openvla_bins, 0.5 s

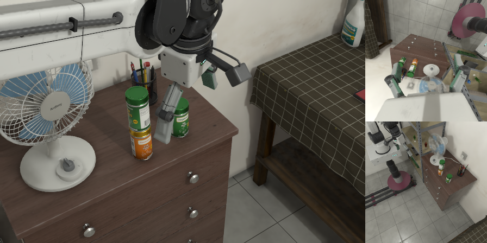R 8 -16 773, -1 65 76, -55 63 -55, 126. Camera 955, -1 -74 -67

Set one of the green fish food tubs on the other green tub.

112 112 181 132 90 67 255
